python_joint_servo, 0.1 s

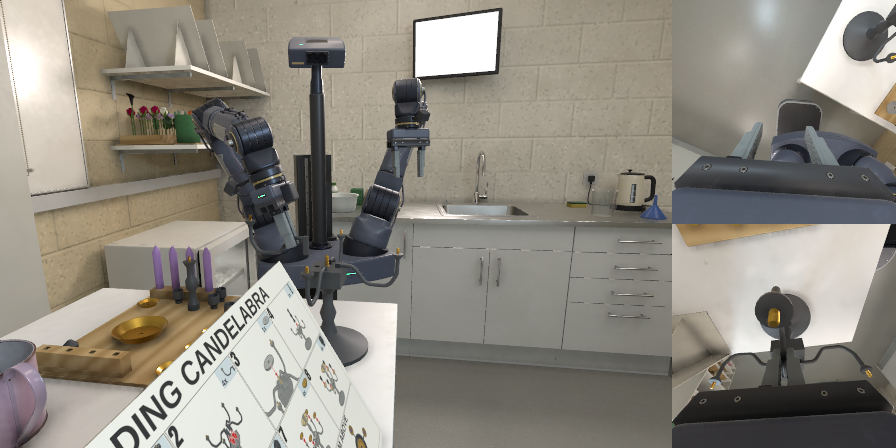R joints 8 30 21 76 -15 69 128, 555 -166 1133, 14 30 -94, -91 42 0, 7. L joints -20 -11 8 103 -19 91 26, 304 197 1244, 11 0 -99, 0 -100 0, 60. Torso joints 573. Base. Camera 1343 -249 1330, -96 22 -20, 22 97 -1
right.servo_j([0.135, 0.522, 0.359, 1.324, -0.254, 1.199, 2.229])
right.gripper.move(0.007)
left.servo_j([-0.347, -0.192, 0.133, 1.801, -0.337, 1.586, 0.462])
left.gripper.move(0.060)
torso.move(0.573)
base.move(0.000, 0.000, 0.000)

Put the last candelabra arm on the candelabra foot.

right.servo_j([0.133, 0.513, 0.360, 1.341, -0.251, 1.194, 2.234])
right.gripper.move(0.000)
